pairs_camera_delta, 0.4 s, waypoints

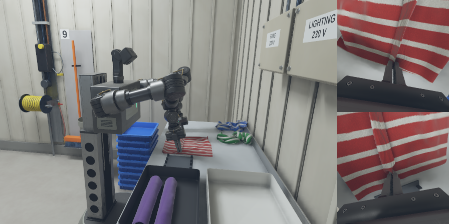R 66 223 1279, 24 95 21, 96 -20 -20, 4. L 102 160 1521, 24 95 21, -96 20 20, 5. Base. Camera 558, 1 -97 -25

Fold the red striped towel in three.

R: position x=+10 y=+0 z=-1 rotation rx=+0.0 ry=+0.0 rz=+0.0 grip=+35 | L: position x=+10 y=+0 z=-1 rotation rx=+0.0 ry=+0.0 rz=-0.1 grip=+34
